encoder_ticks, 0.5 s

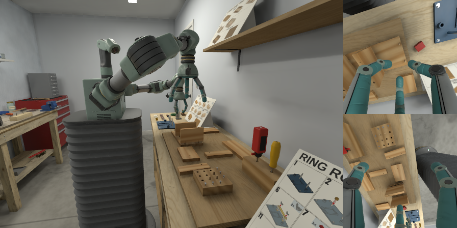R joints 130 53 -101 105 -109 131 50, 416 -294 364, 0 0 -100, -72 69 0, 142, tips 0 -81 146, 71 41 146, -71 41 147. L joints 88 38 -73 104 -139 134 120, 490 189 200, 1 2 -100, -25 97 2, 41, tips 0 29 146, 24 -14 147, -25 -15 146. Torso joints 405. Base. Camera 216 -1014 462, 17 96 -22, 98 -18 -1
3526,2650,899,3247,805,3540,2614,142,0,-81,146,71,41,146,-71,41,147,3045,2479,1212,3233,463,3577,3418,41,0,29,146,24,-14,147,-25,-15,146,405,0,0,2048

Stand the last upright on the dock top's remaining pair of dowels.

3528,2663,895,3248,802,3539,2604,142,0,-82,146,70,41,146,-72,41,147,3048,2468,1210,3233,461,3581,3425,42,0,29,146,24,-14,146,-25,-15,147,405,-5,41,2163
